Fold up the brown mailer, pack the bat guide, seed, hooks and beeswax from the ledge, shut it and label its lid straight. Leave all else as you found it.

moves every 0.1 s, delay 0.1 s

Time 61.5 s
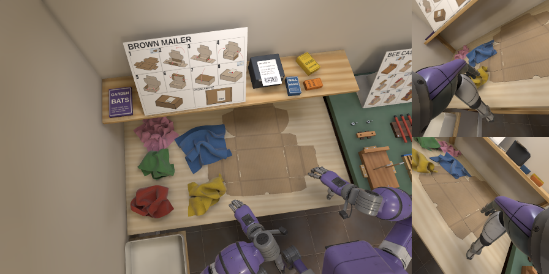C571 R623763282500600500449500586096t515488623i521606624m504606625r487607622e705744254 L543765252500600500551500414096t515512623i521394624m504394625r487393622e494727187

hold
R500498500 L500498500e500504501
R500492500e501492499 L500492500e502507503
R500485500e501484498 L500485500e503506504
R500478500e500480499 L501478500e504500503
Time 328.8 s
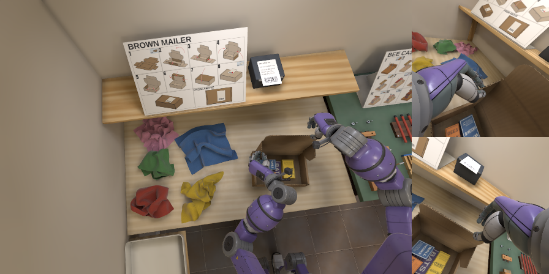C571 R603719328500600500498500600024t515527624i521566625m504567625r488567622e661707269 L561756314526561575596487477000t515461623i521447624m504447625r488448621e535766223

R502516496t500503500i500498500m500498500r500496500e510508498
R505530493t500505500i500496500m500496500r500495500
R505530495m500496500
R502520498i500499500m500499500
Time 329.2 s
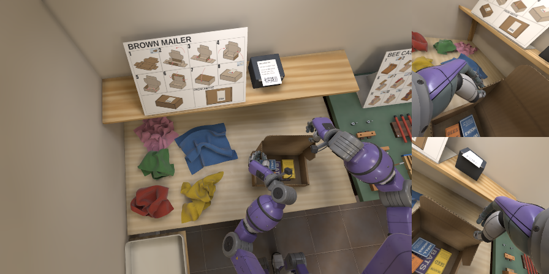C571 R605727326500600500498500600018t515530624i521563625m504564625r488563622e664710268 L561756314526560575596487477000t515461623i521447624m504447625r488448621e535766222

R500510499t500509497i500496499m500498499
R500503500t500502499i500499500m500499500
Rt501508498i500496499m500497500
R500500500t500497502i500501501m500499501r500497500
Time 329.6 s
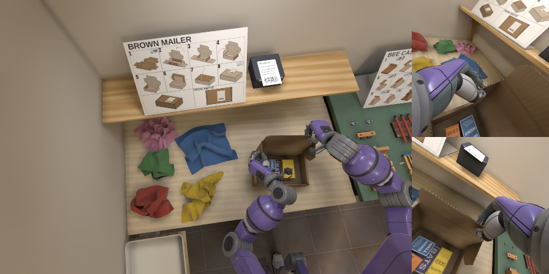C571 R605731326500600500498500600010t515536623i521560625m504562625r488562622e666714267 L561756314526561575596487477000t515461623i521447624m504447625r488448621e535766222

Rt500500502i500497501m500496501r500494500
Rt499500501m500495500
Rt500504500i500495500m500494500r500494500 Lt500482492r500503498
Rt500505500i500494500m500494500r500494499
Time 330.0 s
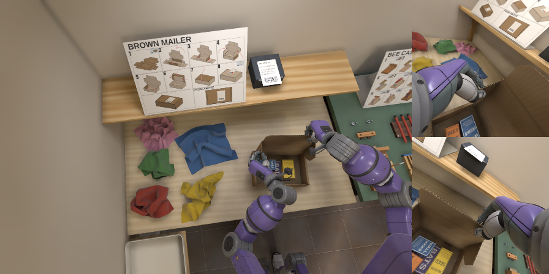C571 R605731326500600500498500600006t515537624i521558626m504558626r488557622e666714267 L561756314526561575596487477000t515461623i521447624m504447625r488448621e535766222

Rt500504500i500494500m500494500r500495499
Ri500494499m500499499r500499499 L500500500500501500500t501486495i500504499m500506498r501502499
Rt501508497i500496498m500498498r500499499 L500500500500504500500t500495498i500501499m500502499r500501500
Rt502517493i499492496m500496497r500498499 L499500499500508500500t500501500i500499500m500499500r500499500
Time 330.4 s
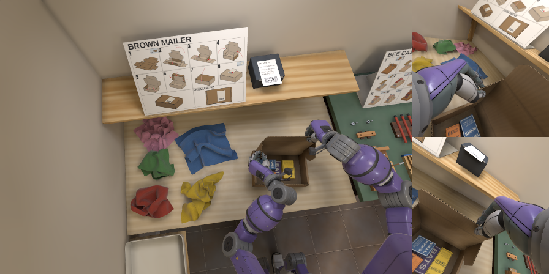C571 R605731326500600500498500600000t515538625i521553626m504554626r487553622e666714267 L561756314527561575596487475000t515461623i521447624m504447625r488448621e534766222

Rt502522490i499489495m500494497 L499501499500510500500t500501500i500499500
Rr501497499 L498500498501511500500t500502500i500498500m500498500r500498500
Ri499488495 L494499495501513501500t500502500i500498500m500498500r500497500e474497487
Rt502520492 L488497491502517502500t500506500i500494500m500493499r500492500
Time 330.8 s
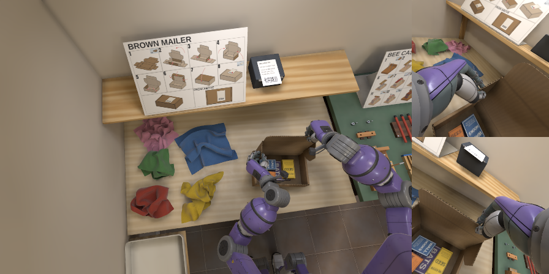C571 R605731326500600500498500600000t515541624i521553625m503554625r487553621e666714267 L561756313538560570591488461004t515463623i521443624m504445626r487447621e530766219

L482494487502518502500t500512500i500487500m501486499r500485501
L480492485502519502500t500516501i500479500m501485499r500481501
L481493488502519502500t500519501i500480500m500484500r500480500
L482496493502519502500t500515501i500486501m500485501r500485500
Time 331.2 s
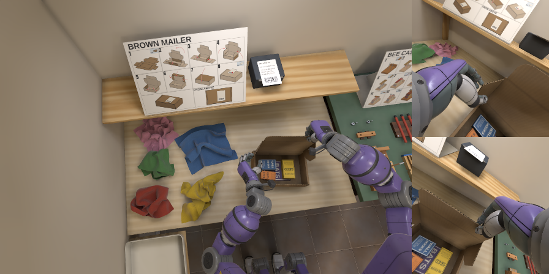C571 R605731326500600500498500600000t515541624i521553625m503554625r488553621e666714267 L554754307553560560578493438033t515476624i521426625m504430625r487429622e514763210

L484498498501518501500i500495501m500490501
L485499502501518501500
L487499507501518501500
L487500512501518501500
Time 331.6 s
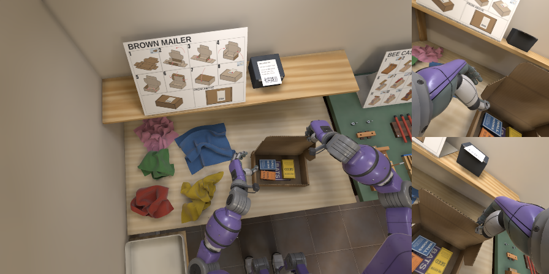C571 R605731326500600500498500600000t515541624i521553625m503554625r488553621e666714267 L549753306565560547561495421055t515488625i521418626m504418626r487418622e502755203

L488501516501517501500
L490502517501517501500
L490502518501518501500
L490502518501518501500
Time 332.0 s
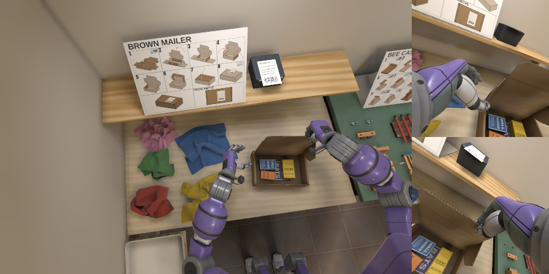C571 R605731326500600500498500600000t515541624i521553625m503554625r488553621e666714267 L544753312575561527536497407056t515489625i521418626m504418626r487418622e497748206

L491501518502517501500
L493501516502516502500
L496500509501511501500
L499500503
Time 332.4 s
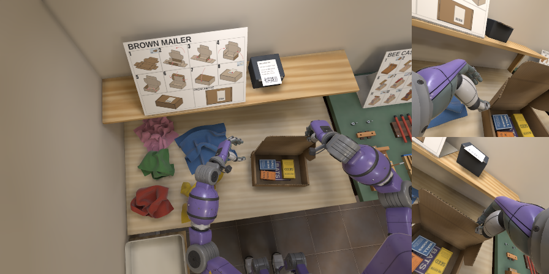C571 R605731326500600500498500600000t515541624i521553625m503554625r488553621e666714267 L541754318578561511514500401056t515489625i521418626m504418626r487418622e501744216

hold
hold
L509502508500502500500t500497500i500501500m500501500r500502500
L518505516500506498500t501491499i500504499m500503499
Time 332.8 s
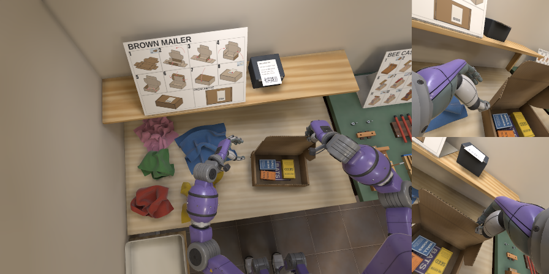C571 R605731326500600500498500600000t515541624i521553625m503554625r488553621e666714267 L541754319579561508510500400056t515489625i521418626m504418626r487418622e502743218

L524505519500508498500t500497500i500501500m500501500
L523505517500507498500t500501500i500501500m500501500
L519502508500507499500i500499500
L516501499500509500500t500501500r500501500
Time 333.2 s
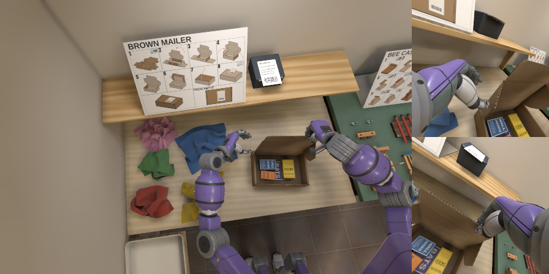C571 R605731326500600500498500600000t515541624i521553625m503554625r488553621e666714267 L549756326581559500500500400050t515484624i521420625m504419625r487419622e510743228

L515500494501508500500i500501500m500502500
L517500493500507500500t500497500i500503500m500503500r500503500
L518500494500507500500t500497500i500502500m500501500r500503500e504498505
L519500497500507500500t501491499i500505500m500502500r500506500e505497507
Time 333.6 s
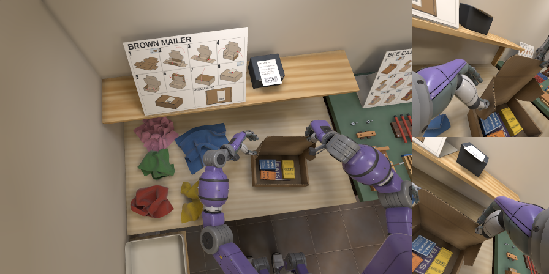C571 R605731326500600500498500600000t515541624i521553625m503554625r488553621e666714267 L557756324580559490487500401048t514484624i521421625m504422625r487421622e513742231

L517500499500504500500t502484497i500508499m500504499r500505500
L516500500t502484497i500509499m500505499r500504500
L513500501500498500500t502482496i500510498m500507498r500504500
L511500502500496500500t502489498m500506499r500505500
